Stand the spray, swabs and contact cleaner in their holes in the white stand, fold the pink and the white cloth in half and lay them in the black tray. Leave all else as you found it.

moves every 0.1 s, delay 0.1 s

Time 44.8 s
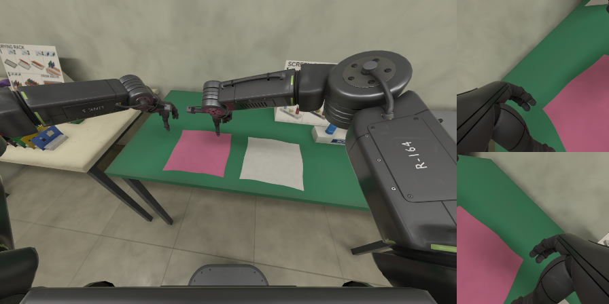C548 R493593369501600501514499599064t512501605i520578605m505578606r492533555l482533550e555528311 L444592375500600501486501401063t513498605i520423605m505423605r491466556l482467550e397534292 E500549

hold
hold
hold
hold
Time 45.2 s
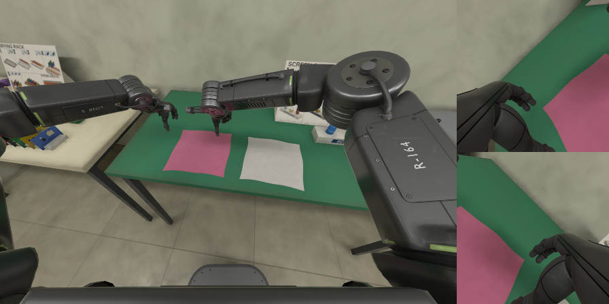C548 R493593369501600501514499599064t512501605i520578605m505578606r492533555l482533550e555528311 L444593375501600501486501401063t513498605i520423605m505423605r491466556l482467550e397534291 E500549

R502507499 L502507499
R502516499 L502516499
R502530499 L502530499
R503540499 L503540499
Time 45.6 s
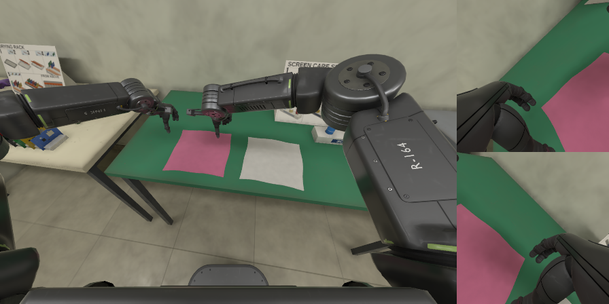C548 R493596369501600500514499599064t512501605i520578605m505578606r492533555l482533550e555529311 L444596376500600501486501401063t513498605i520423605m505423605r491466556l482467550e397535292 E500549

R504549499500500501500e497527505 L504549499
R504552499e498534505 L504552499
R503550499e497539505 L503551499
R503546499 L503546499
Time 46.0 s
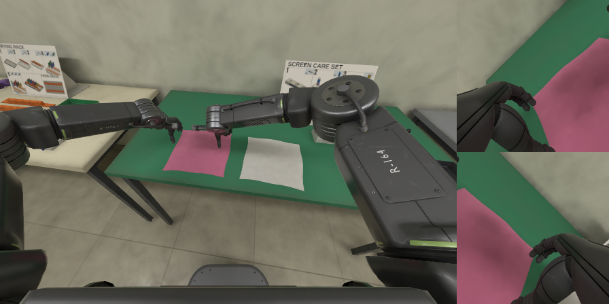C548 R494612369500600500514500599064t512501605i520578605m505578606r492533555l482533550e554538313 L445612376500600501486501401063t513498605i520422605m505423605r491466556l482467550e399541294 E500549

R502537498 L502537499
R502527499 L501527498
R501515498 L501516498
R501507499
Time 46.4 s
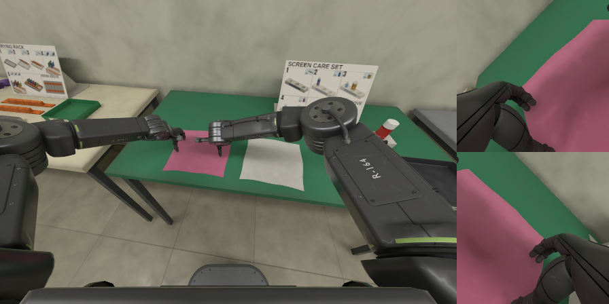C548 R494624369500600500514500599064t512501605i520578605m505578606r492533555l482533550e553548314 L445624376500600501486501401063t513498605i520422605m505423605r491466556l482467550e401548297 E500549

hold
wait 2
L500499499
R500502499 L500502500
R500503499 L499505500499500501500
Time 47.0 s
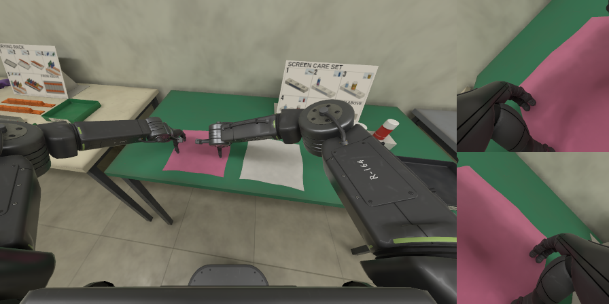C548 R494626369500600500514500599064t512501605i520578605m505578606r492533555l482533550e553550314 L446626376500600501486501401063t513498605i520422605m505423605r491466556l482467550e401549297 E500549

R500504499 L500506500
R500504499 L500506499
R501504499 L501505499
R501503499 L501505498
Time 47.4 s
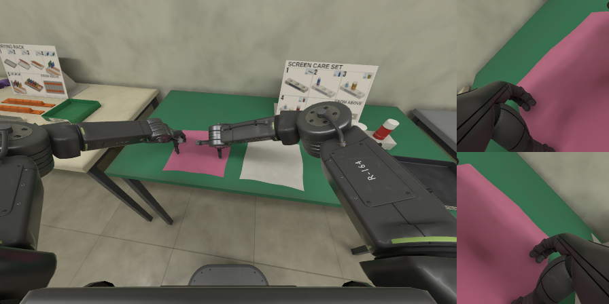C548 R494627369500600500514500599064t512501605i520578605m505578606r492533555l482533550e553551314 L445628376500600500486500401063t513498605i520422605m505423605r491466556l482467550e402550298 E500549

hold
Lm500499500
hold
Lt500501499m501500501
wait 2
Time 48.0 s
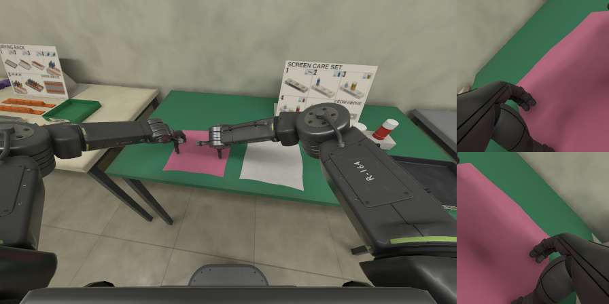C548 R494628369500600501514499599064t512501605i520578605m505578605r492533555l482533550e552551314 L445628376500600500486500401063t512498605i520422605m505422604r491466556l482467550e402550298 E500549

Rm500500499
hold
R501501500t500504500i500496500m500495500 Lt500493501i500506500m500505501
R501502499
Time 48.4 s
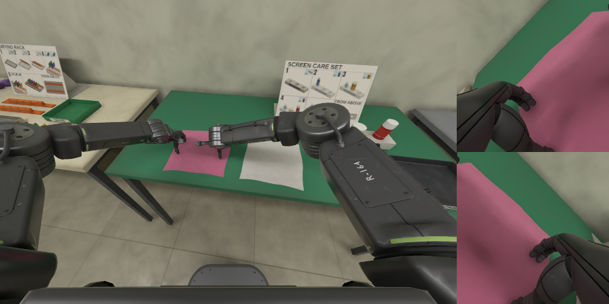C548 R494628369500600501514499599064t512501605i520578605m505578605r492533555l482533550e552551314 L445628376500600501487501401064t512499604i520423605m505423605r491466556l482467550e402551298 E500549

Ri500495500m500495501 Li500506500
R501503499t500505500i500495500m500495500 Lt500494500i500506500
Ri500495500 Li500506500
Rt500505500i500495500 Li500505500m500502500
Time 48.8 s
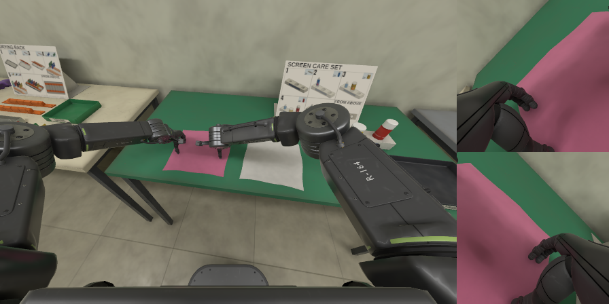C548 R494628369500600501514499599059t513502604i520572605m505576605r492533555l482533550e552552314 L445628377500600501486501401058t512497604i520430605m505423605r491466556l482467550e402551298 E500549

R500504499i500495500m500500501 Lt500494500i500505500m500501500
Rt500506500 Li500505500
L500504499
R501503499t500506500i499495500 Lt501494500i501500500
Rt500506500i500495500 Lt501494500
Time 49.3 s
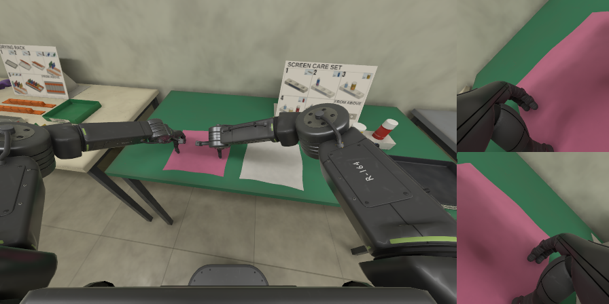C548 R494628370500600501514499599056t512504604i520568605m505576605r492533555l482533550e552552315 L445628377500600501486501401055t512495604i520432605m505423605r491466556l482467550e402551299 E500549

R501504500i500495500 Lt500494500
Rt500506500i500495500 Lt500494500
Ri500494500 Lt500494500
Lm500501500
Rt500506500i500493499 L501505499t500495500i500502500m500502500
Ri500498499 Lt501488500i499506500m500506500r500500498l500500498
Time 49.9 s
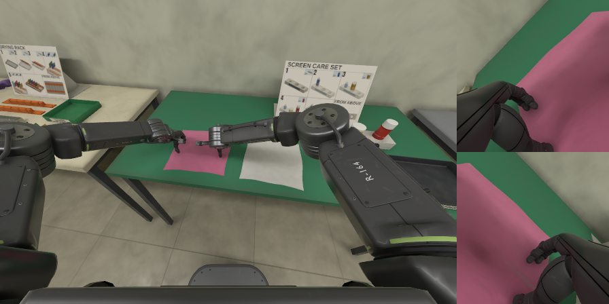C548 R494628370500600501514499599050t512507604i520565606m505575606r492533555l482533550e552552315 L445628377500600501486501401055t512494604i520431605m505422605r491466556l482467550e402551299 E500549

Rt500506500 L501504499t501481498i499509499m500509500
Rm500501500 Lt501479498i499510499m500510500r500500497
Lt502480497i500510499m500509499l501500498
R501503500 Lt501485497i500508499m500511499r500500498
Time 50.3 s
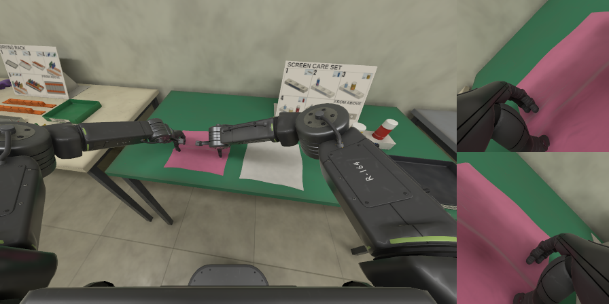C548 R494628370500600501514499599049t512508604i520562605m505577605r492533555l482533550e552552315 L445628377500600501486500401036t513481604i519439604m505427605r491466553l482467548e402551299 E500549

Lt501488497i500508499m500511499r500500498l501500498
L500504498t501490498i500509499m500510499r500500498l500500498
R501504499t501502500m500499500 L500504498t501493499i500510499m500507499r500500498
Rt501509500i499497500m500496500r500500499l500500499 Lm500505499r500500498l500500498
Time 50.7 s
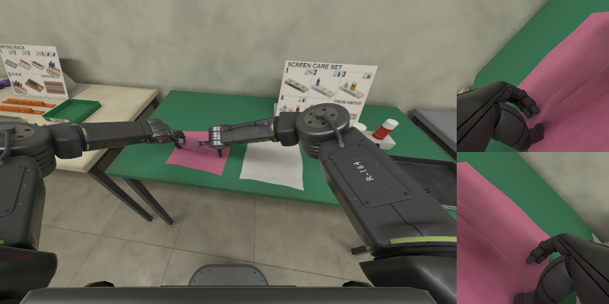C548 R494628369500600501514499599049t512508604i520562605m505576605r492533555l482533550e552552314 L445628377500600501486501401015t514468601i520441605m505439603r492467551l482467546e402551299 E500549

R501503499t501516498i499494499m500492499r500500497l500500498 Lt500496499i499511498m500504500r500499498
Rt502521497i499492499m500490499l501500498 L501505497t500496499i499512498m500504500r500499498l500499498
R501503500t502521497i499493499l501500498 Lt500496499i499512498m500504500
Rt502519497i499493499m500493500r500500498l501501498 Li499512497r500499499
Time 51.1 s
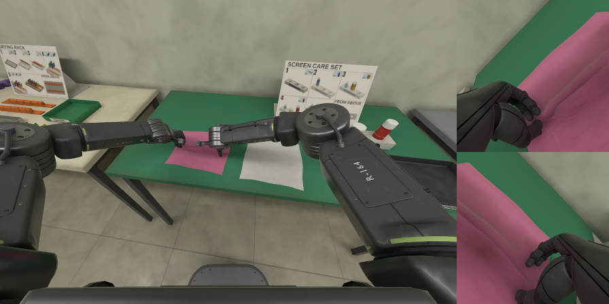C548 R494628369500600500514500599034t512516604i519556604m505569604r492533553l482533548e552552314 L445628377500600501487501401006t514463600i520444605m505444603r492466548l482466544e402551299 E500549

R501503501t501514497i500494499m500493499r500500498 Lt500497499i499512497m500503499l500499499
Rt501509498i500494499m500493500r500500498l500500498 Li499512497m500503500r500499499
Rt500506499i500494499m500493500r500500498l500500498 Lt500498500
Rt500505499i499494499m500493499r500500498 Lt500498500i498511497r500499499
